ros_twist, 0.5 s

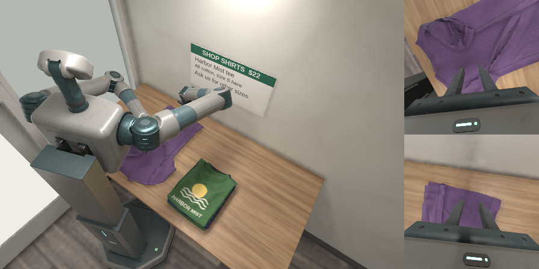R 680 -223 109, 29 4 -96, -30 -94 -13, 45. L 303 -89 132, 8 12 -99, 83 -56 0, 43. Base. Camera -431 -571 1319, 61 13 -78, 26 -97 4

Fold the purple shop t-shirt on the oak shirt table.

right_twist: {linear: {x: -0.030, y: -0.089, z: -0.042}, angular: {x: 0.00, y: 0.05, z: 0.00}}
right_gripper: {position: 0.042}
left_twist: {linear: {x: -0.003, y: -0.107, z: -0.038}, angular: {x: -0.09, y: 0.06, z: -0.25}}
left_gripper: {position: 0.043}
cmd_vel: {linear: {x: 0.000, y: 0.000}, angular: {z: 0.000}}
